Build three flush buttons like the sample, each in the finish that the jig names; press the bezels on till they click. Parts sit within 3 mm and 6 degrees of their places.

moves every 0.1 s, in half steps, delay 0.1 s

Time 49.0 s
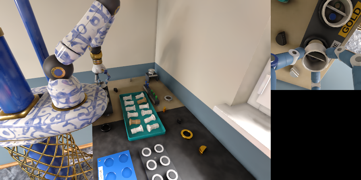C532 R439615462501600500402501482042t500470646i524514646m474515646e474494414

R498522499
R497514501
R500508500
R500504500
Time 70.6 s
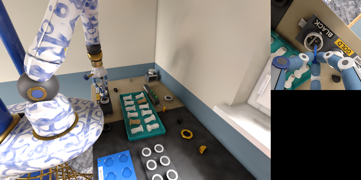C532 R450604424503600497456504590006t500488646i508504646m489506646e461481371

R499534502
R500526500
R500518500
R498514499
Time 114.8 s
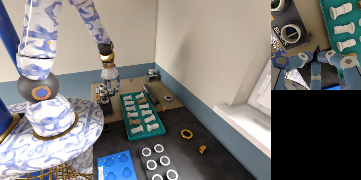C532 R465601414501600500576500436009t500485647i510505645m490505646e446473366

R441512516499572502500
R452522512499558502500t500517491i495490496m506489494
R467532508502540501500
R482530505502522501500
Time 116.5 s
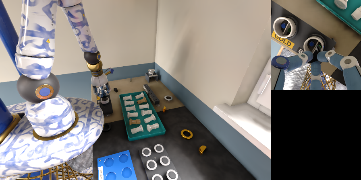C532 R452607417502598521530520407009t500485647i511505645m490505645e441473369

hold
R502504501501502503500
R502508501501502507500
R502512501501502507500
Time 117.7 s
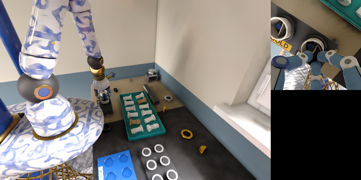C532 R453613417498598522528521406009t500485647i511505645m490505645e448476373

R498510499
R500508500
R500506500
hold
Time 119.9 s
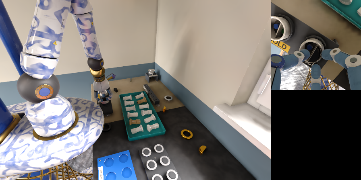C532 R453614418498598522528521406027t500478647i518510646m482510647e448476374

R537450476499470493500
R561462463496450489500
R579478452495434487500e535500437
R588490448495426487500
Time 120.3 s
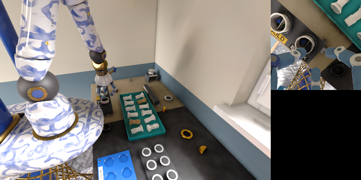C532 R460604412498598520549519415040t500472647i524514646m476514647e447472360

R593496443495424487500
R593500443496422485500
R593500443498422486500
R593498443495422487500e548526434
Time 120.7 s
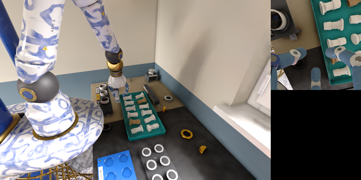C532 R480603401498599517589509455040t500472647i524514646m476514647e458475347

R593498443495422487500
R592500445495422488500
R593500443495422488500
R594500444495422488500
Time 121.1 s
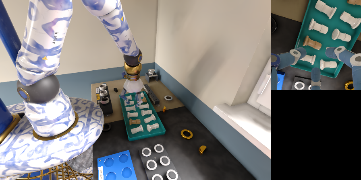C532 R500603388498599514599500512040t500472647i524514646m476514647e469482332

R592498445496422489500
R594498446496420489500e538554441
R594500444495422491500e537558447
R594500444494422490500e535560457
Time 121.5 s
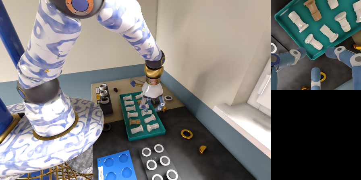C532 R521602375499599510575494566040t500472647i524514646m476514647e477492319

R592498445494420490500
R592498445495420493500
R593500448494422495500
R594502446494422495500
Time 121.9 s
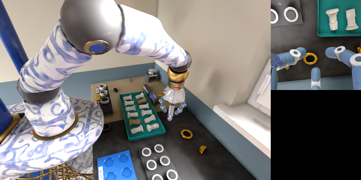C532 R541602362499600507524494597040t500472647i524514646m476514647e484506310

R593502448494422495500
R593512448494422495500e538570505
R589530450495424496500
R572556462495438496500
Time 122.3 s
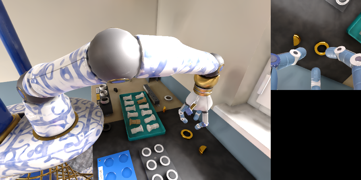C532 R561604349499600503466497594040t500472647i524514646m476514647e492520309

R553574475495456496500
R530572488497476496500
R513562500499490497500
R503538504
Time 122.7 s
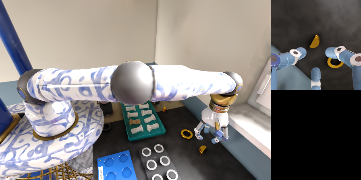C532 R573618342499600501436499577040t500472647i524514646m476514647e499535313

R500516504
R501504503
R501502503
hold
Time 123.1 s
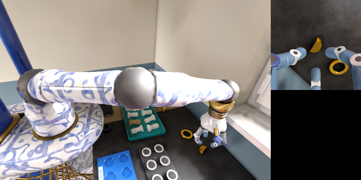C532 R573623342500600501435499576040t500472647i524514646m476514647e500537314

hold
R497510501
R495524502498502499500
R496534500
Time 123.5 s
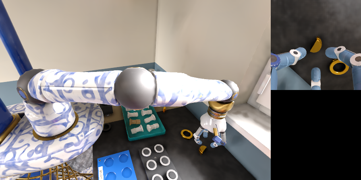C532 R573624342500600500435500576040t500472647i524514646m476514647e500538314

R496540500500502500500e504526497
R497536501
R500526500
R500518500
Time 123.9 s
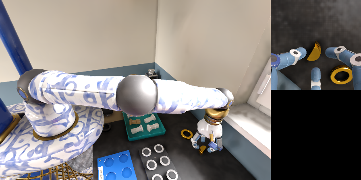C532 R572632342500600500436500577040t500472647i524514646m476514647e500542313

R500510500
hold
hold
hold
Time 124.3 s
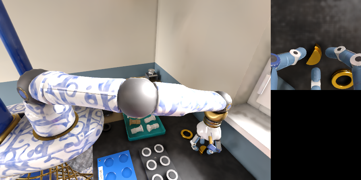C532 R572635343500600500436500577040t500472647i524514646m476514647e501543314

Rt500505500i496498500m504498500
hold
R500500500t500505500i496498500m504498500
Rt500505500i496498500m504497500
Rt500505500i496498500m504497500
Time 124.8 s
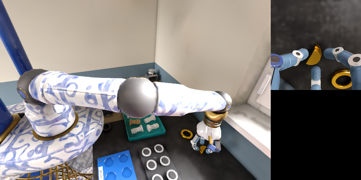C532 R572635343500600500436500577032t500477647i521512646m479512647e501543314

Rt500505500i496498500m504497500
Rt500505500i496498500m505498500
Rt500505500i496498500m505498500
Rt500501500i496497500m501500500
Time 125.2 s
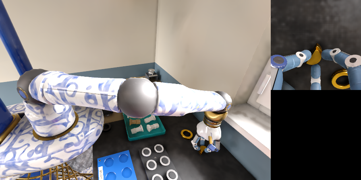C532 R572635343500600500436500577021t500483647i517510647m483509647e501543314

Rt500503498i496497498m504497498
Rt500508496i490494495m511493494
Rt500512494i486492492m515491491
R500490500t500510495i490494494m512493493
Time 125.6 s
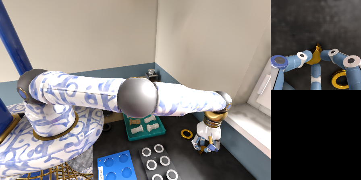C532 R572635343500600500436500577018t500484647i515509646m485509647e501543314

R500474500m510493494
R498450499t500506498m506496497
R498420499t500507497i494495497m506495497
R490398506t500508496i493495496m507495496e487442494
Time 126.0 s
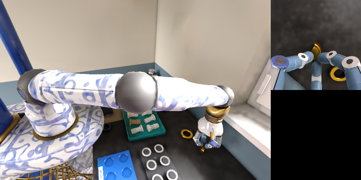C532 R572627342500600500436500577008t500486646i510507644m491507644e500540313

R475390519499502502500t500509496i493494496m507494496e478434489
R453402537499504502500t500510495i492494495m508493495e472428489
R427426558500506500500t500511494i491493494m509493494e468426489
R408452573499508502500t500512494e468432493
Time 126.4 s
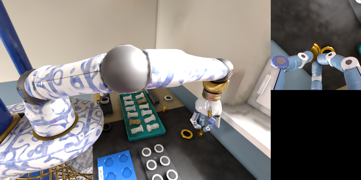C532 R565605348501600500438501578007t500486646i507507643m492506644e495525311

R403474579501510503500
R400490580501510503500
R398498581501510503500
R399502584501510503500e487464522
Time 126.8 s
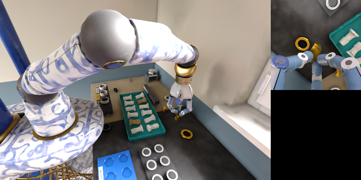C532 R544600365501600499444501583007t500486646i507507643m493506643e489511311

R399502584502510501500e491470527
R399502582504510502500
R398502581503510504500
R398502581501510503500
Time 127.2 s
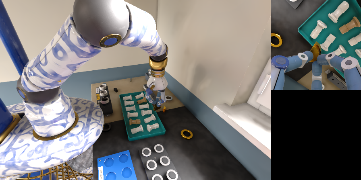C532 R522600383501600499450501587007t500486646i507507643m493506643e486503317

R399502582501508503500
R399500582502508501500e500480560
R401500583502510501500
R400500580501510503500
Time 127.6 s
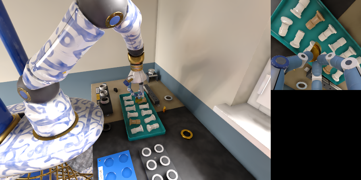C532 R500600401501600499456501590007t500486646i507507643m493506643e485496330

R399500582501510503500
R400500580502510501500
R402500581504510502500e493498583
R402500581504510502500e492506585
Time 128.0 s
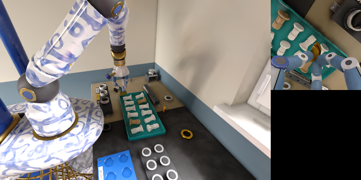C532 R478600419501600499464501593007t500486646i507507643m493506643e483492348

R402502581501510503500
R403506579501508503500
R406512578502508501500
R422520564502508501500
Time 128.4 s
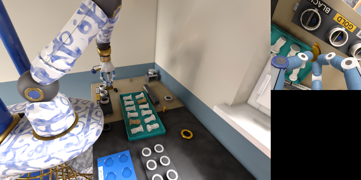C532 R456601436500600499470501595007t500486646i506507643m493506643e479494369

R445530544
R471530523502502501500e499524538
R491518509
R500508500
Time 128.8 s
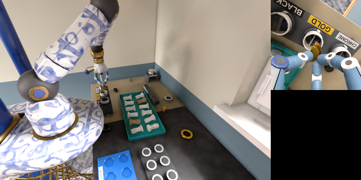C532 R446607445500600499473501596007t500486646i507507643m493506643e476498383

R501502498502500501500
hold
hold
R499500502494500499500
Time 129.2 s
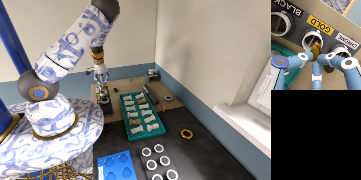C532 R446608445500600500474500596007t500486646i507507643m493506643e476499383

R496500503486500497500
R496500505479500497500
R494498504479500497500
R496500503484498497500
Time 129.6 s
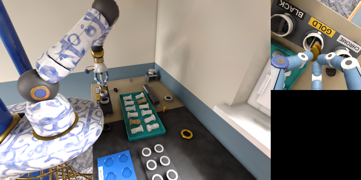C532 R445608445501599488474512596007t500486646i506507643m493506643e475502388

R497500501
R497500501496500498500
R500498500
hold
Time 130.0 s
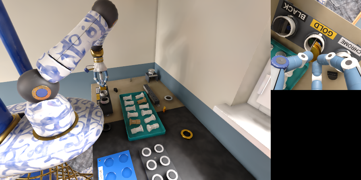C532 R445608445503598482473518595007t500486646i506507643m493506643e473504392

hold
R501504498
R501510498
R498512499
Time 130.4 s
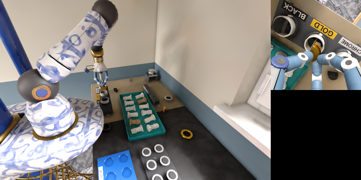C532 R445608445503598482473518595007t500486646i506507643m493506643e473504392

R498514499499500502500
R500512500
R502512501
R500510500
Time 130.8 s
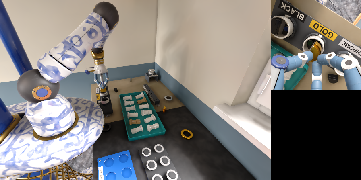C532 R445611445502598482473518595007t500486646i506507643m493506643e474506394

R500510500
R500510500
R499508502
R499508502
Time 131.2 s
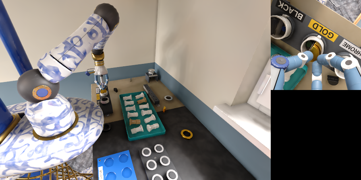C532 R445614445502598482473518595007t500486646i506507643m493506643e474507394

R500510500
R500510500
R500508500
R500506500
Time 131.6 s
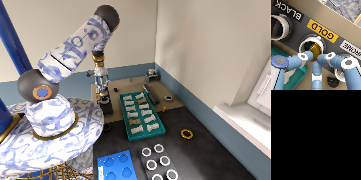C532 R445616445502598482473518595007t500485646i506507643m493506643e474508395

hold
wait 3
Rt500511494i495493496m507494495
Rt500503497i502497499m499498499
Rt500494499i510502502m490503502
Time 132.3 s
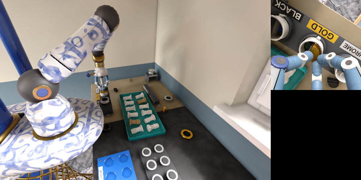C532 R445616445503598482473518595007t500486646i507507643m493506643e474508396

Rt500491501i514505504m487506504
Rt500490502i513506504m487506504
Rt500492502i507504502m493504502
hold
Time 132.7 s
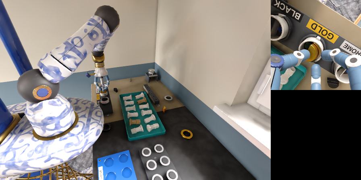C532 R445616445503598482473518595027t500478646i518511646m482510646e474509396

Rt500499500
Rt500502500
hold
hold
